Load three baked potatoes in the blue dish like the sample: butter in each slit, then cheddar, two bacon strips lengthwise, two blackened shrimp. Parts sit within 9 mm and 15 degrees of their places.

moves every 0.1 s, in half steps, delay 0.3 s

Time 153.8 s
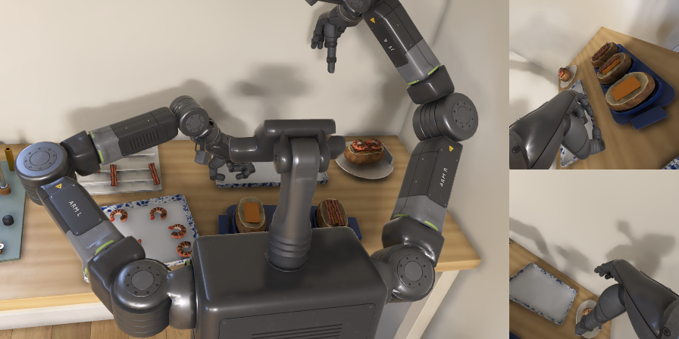C539 R554625514500600500481500598096t515488623i521606624m504606625r487607622l472604602e610626457 L501696481498599511402500480014t518473606i518433608m506457574r490460566l479461559e415661428

L390514541492490499500e481516480
L394514542494492500500e487514485
L398518540494492498500e491514489
L409520537494492498500
L428522528494492500500
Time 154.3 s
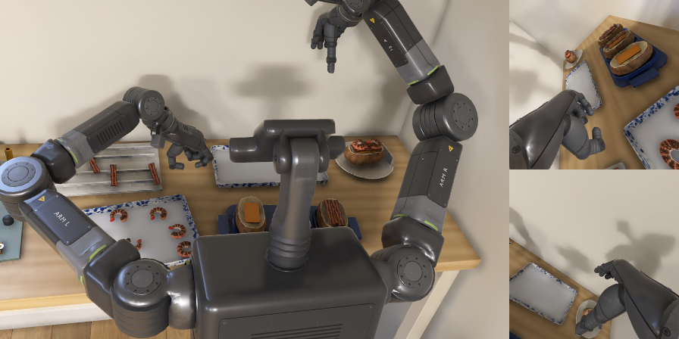C539 R554625514500600500481500598096t515488623i521606624m504606625r487607622l472604602e610626457 L475699491499600505404500473014t518473606i518433608m506457574r490460566l479461559e409665422

L448520518494494500500
L473516508
L490510503
hold
hold
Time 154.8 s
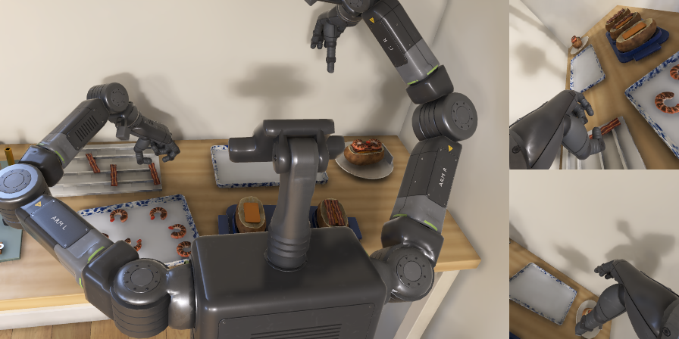C539 R554625514500600500481500598096t515488623i521606624m504606625r487607622l472604602e610626457 L458704498500600500405500467014t518473606i518433608m506457574r490460566l479461559e409667421

hold
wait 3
L504496496
hold
L504496498500498500500
L500498498
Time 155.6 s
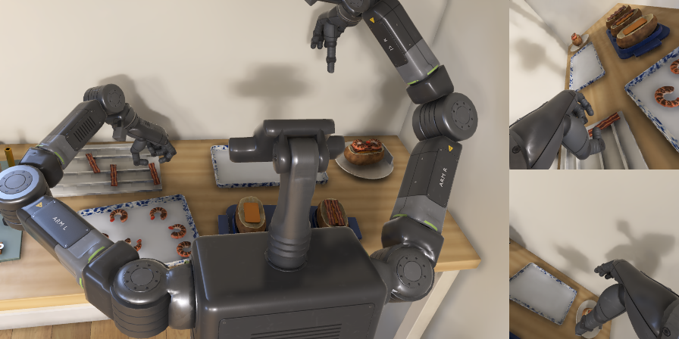C539 R554625514500600500481500598096t515488623i521606624m504606625r487607622l472604602e610626457 L457705499500600500406500467014t518473606i518433608m506457574r490460566l479461559e409668421

hold
L500502498
L502522498
L502542498
L502548498
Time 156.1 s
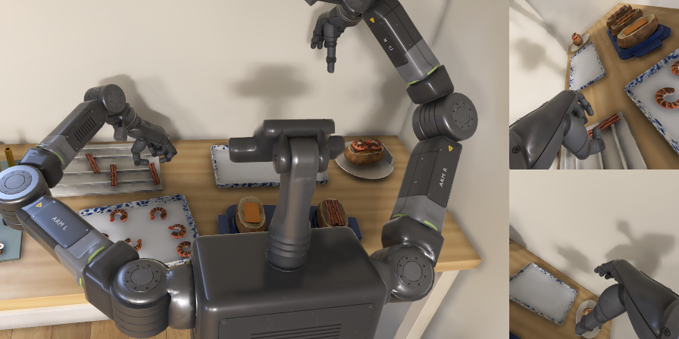C539 R554625514500600500481500598096t515488623i521606624m504606625r487607622l472604602e610626457 L457705498500600500406500466014t518473606i518433608m506457574r490460566l479461559e409668421

L500536500
L500520498
hold
hold
Lt500497500i500503500
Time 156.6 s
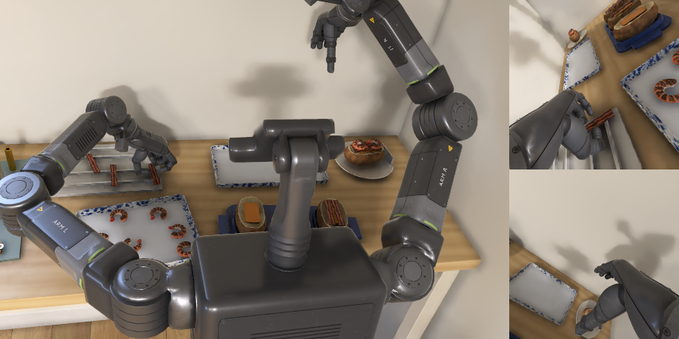C539 R554625514500600500481500598096t515488623i521606624m504606625r487607622l472604602e610626457 L457714499500600500406500466014t518473606i518433608m506457574r490460566l479461559e409672421

Lt499495500i500505500
hold
Lt500497500i501505500
Li501505500
Lt500498500i500505500
